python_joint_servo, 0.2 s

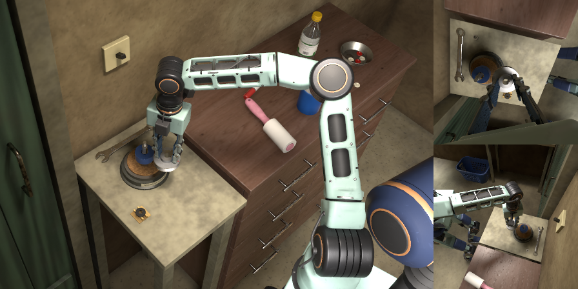R joints -122 -54 -104 95 -53 76 -75, 531 -95 1025, -1 1 -100, -98 -21 1, 35. Torso joints 389. Camera 82 629 2141, 25 -58 -78, -86 -51 10
arm.servo_j([-2.129, -0.944, -1.808, 1.652, -0.934, 1.334, -1.302])
arm.gripper.move(0.035)
torso.move(0.389)

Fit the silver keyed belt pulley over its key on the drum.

arm.servo_j([-2.198, -0.903, -1.857, 1.578, -0.873, 1.343, -1.028])
arm.gripper.move(0.022)
